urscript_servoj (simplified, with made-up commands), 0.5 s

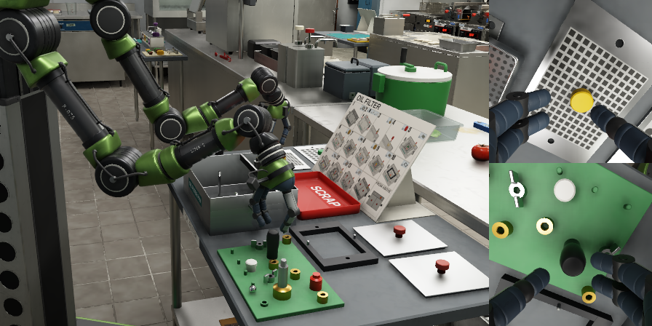R joints -3 28 93 -20 -86 -153, 667 -226 101, 0 0 -100, -87 48 0, 37, tips 0 -28 145, 12 27 147, -12 27 147. L joints 25 21 99 -18 -84 -155, 561 484 72, 0 0 -100, 59 81 0, 36, tips 0 27 145, 12 -26 147, -12 -26 147. Torso joints 604. Base. Camera 831 -1369 650, -19 92 -33, 98 21 2
right: servoj([-0.0529, 0.4899, 1.6207, -0.3454, -1.4976, -2.6659])
right: rq_move(179)
right: set_thumb([0.000, -0.028, 0.145])
right: set_index([0.012, 0.027, 0.147])
right: set_middle([-0.012, 0.027, 0.147])
left: servoj([0.4393, 0.3599, 1.7364, -0.3158, -1.4661, -2.7070])
left: rq_move(181)
left: set_thumb([0.000, 0.027, 0.145])
left: set_index([0.012, -0.026, 0.147])
left: set_middle([-0.012, -0.026, 0.147])
set_torso([0.604])
set_base([0.000, 0.000, 0.0000])

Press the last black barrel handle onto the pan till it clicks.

right: servoj([-0.0575, 0.4422, 1.5556, -0.3546, -1.3856, -2.6212])
right: rq_move(191)
right: set_thumb([0.000, -0.024, 0.145])
right: set_index([0.012, 0.022, 0.147])
right: set_middle([-0.012, 0.023, 0.147])
left: servoj([0.4392, 0.3598, 1.7364, -0.3158, -1.4652, -2.7067])
left: rq_move(180)
left: set_index([0.012, -0.027, 0.147])
left: set_middle([-0.012, -0.027, 0.147])
set_base([0.000, 0.000, 0.0002])
